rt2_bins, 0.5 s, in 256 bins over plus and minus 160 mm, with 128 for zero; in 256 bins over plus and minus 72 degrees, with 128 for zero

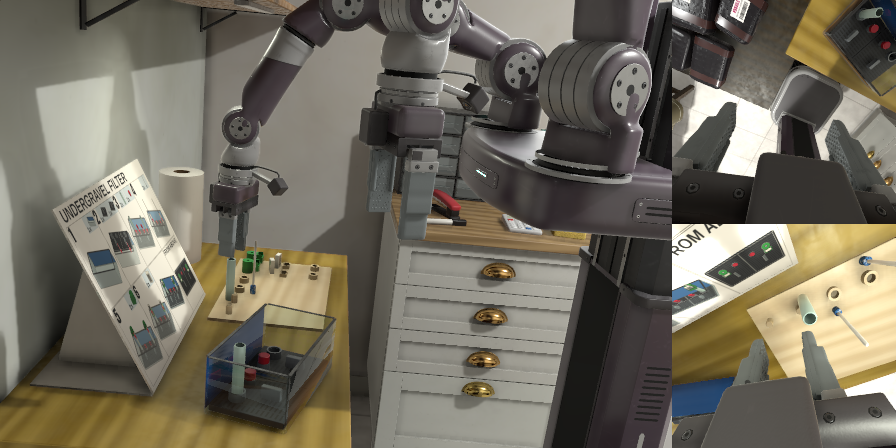R 533 -148 127, 2 1 -100, -31 -95 -1, 37. L 303 301 333, -1 -1 -100, 25 -97 0, 94. Base. Camera 398 1010 519, -4 -96 -28, -100 2 9

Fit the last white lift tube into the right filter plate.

0 132 105 120 128 129 128 154 128 128 128 128 128 128 0 128 128 128
